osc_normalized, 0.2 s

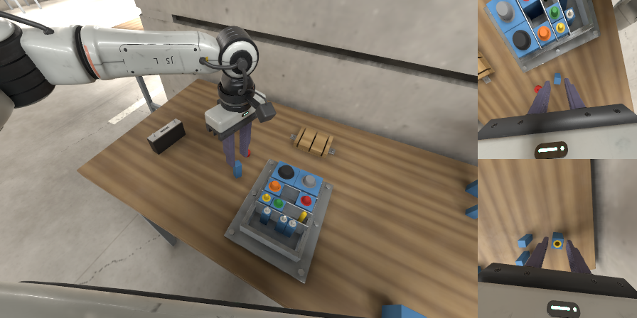R 476 -623 63, 0 0 -100, 73 -68 0, 47. L 467 42 90, -1 0 -100, -76 65 0, 37. Base. Head 5 52. Camera 145 7 486, 62 6 -78, 10 -100 0

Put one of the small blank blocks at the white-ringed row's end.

[0.000, 0.000, 0.000, 0.000, 0.000, 0.000, 0.27, -0.003, 0.002, -0.002, 0.000, 0.000, 0.000, 0.43, 0.000, 0.000, 0.000, 0.000, 0.000]
